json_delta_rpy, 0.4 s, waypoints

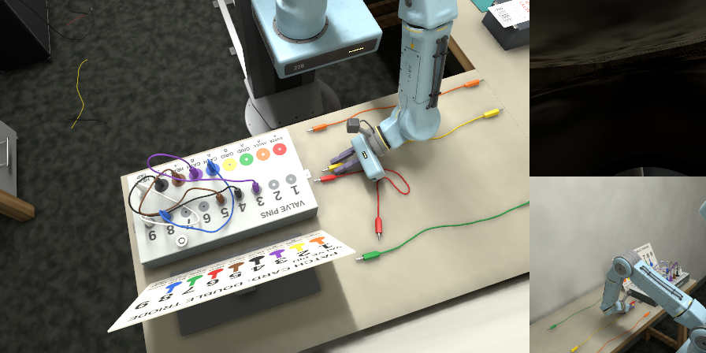R 543 -83 13, -1 -87 -50, 100 -1 0, 13. Camera 871 -313 780, -42 7 -91, 30 95 -7

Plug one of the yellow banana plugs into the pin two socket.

{"arm": {"position": {"x": 2.1, "y": -5.1, "z": 55.0}, "rotation": {"roll": 16.3, "pitch": 5.1, "yaw": -12.7}, "grip": 0.00}}
